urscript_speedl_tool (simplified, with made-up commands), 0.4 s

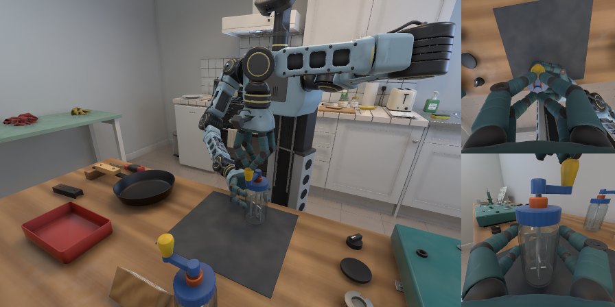R 72 335 512, 42 0 -91, -91 0 -42, 56, tips 19 -35 130, 19 37 131, -19 37 131, -19 -35 131. L 58 214 483, -1 100 -1, -82 0 58, 1, tips 18 9 131, 19 -9 131, -19 -8 131, -19 6 132. Base. Camera 410, 0 37 93, 100 -1 0

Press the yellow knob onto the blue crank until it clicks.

right: speedl(in_tool([0.000, 0.000, 0.000, 0.00, 0.00, 0.00]), a=5)
right: rq_move(160)
right: set_thumb([0.000, 0.000, 0.000])
right: set_index([0.000, 0.000, 0.000])
right: set_middle([0.000, 0.000, 0.000])
right: set_ring([0.000, 0.000, 0.000])
left: speedl(in_tool([0.000, 0.002, -0.006, 0.00, 0.00, 0.00]), a=5)
left: rq_move(255)
left: set_thumb([0.000, -0.008, -0.002])
left: set_index([0.000, 0.005, -0.003])
left: set_middle([0.000, 0.007, -0.003])
left: set_ring([0.000, -0.009, -0.004])
set_base([0.000, 0.000, 0.000])
